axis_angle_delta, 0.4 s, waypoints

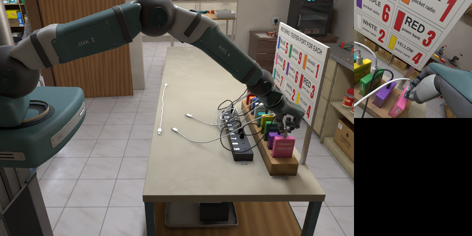R 762 290 158, 4 24 -97, 100 7 6, 1, tips 17 35 125, 16 58 126, 7 44 65. Base. Camera 473 -588 639, -8 89 -45, 100 8 -1

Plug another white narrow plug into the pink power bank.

position: 0.0 -0.2 -0.1; rotation: 0.39 0.62 0.68 0.1; gripper: 0.0; thumb: 0.0 0.9 -0.2; index: 0.1 -0.9 -0.3; middle: 0.0 0.0 0.0
base: 0.0 0.0 0.0
